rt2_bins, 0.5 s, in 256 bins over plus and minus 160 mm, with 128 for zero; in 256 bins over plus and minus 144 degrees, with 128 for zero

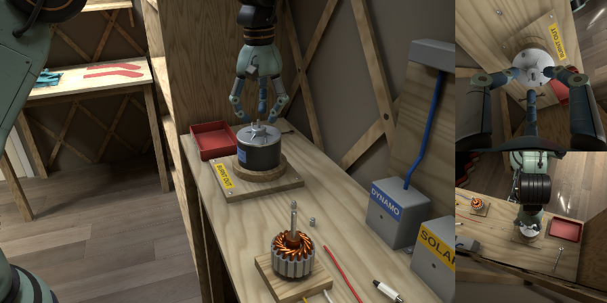R 521 140 161, 0 1 -100, -51 86 1, 46, tips 0 -31 146, 27 16 147, -27 16 146. Base. Camera 286 -496 442, 21 85 -48, 96 -27 -6

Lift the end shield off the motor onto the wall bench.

0 127 134 101 128 128 127 171 128 128 128 128 128 128 128 128 128 128 128 128
